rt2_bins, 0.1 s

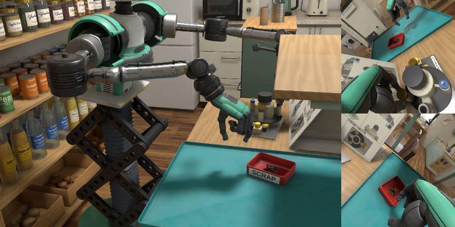R 533 -327 103, 1 -1 -100, 100 5 0, 24, tips 15 19 125, 15 75 125, 6 43 74, -10 40 66, -21 39 59. L 628 14 94, 0 1 -100, -18 98 1, 8, tips 17 -31 124, 15 -63 125, 6 -44 71, -10 -40 63, -21 -39 57. Base. Camera 685 -1207 558, -33 86 -39, 94 34 -5

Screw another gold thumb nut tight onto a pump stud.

0 128 128 128 128 128 128 190 128 128 128 128 128 128 128 128 128 128 128 128 128 128 128 128 128 128 128 128 121 255 128 128 128 128 128 128 128 128 128 128 128 128 128 128 128 128 128 128
